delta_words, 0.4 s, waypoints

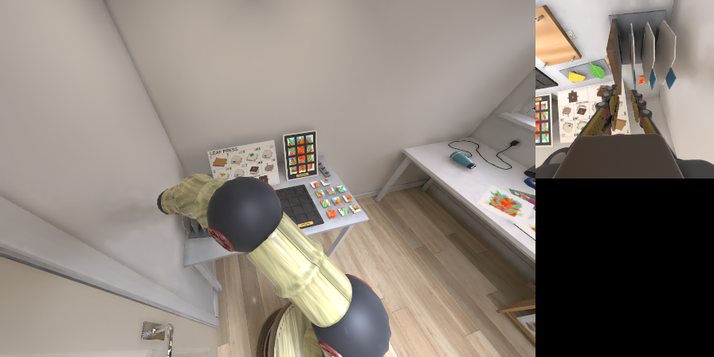R -315 701 499, -2 82 57, -100 2 -6, 24. Base. Camera 932, 0 73 68, 100 -1 0

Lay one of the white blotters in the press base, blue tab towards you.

R left 22 down 3 away 8 tipnear 1 ccw 2 tipleft 1 B500500500
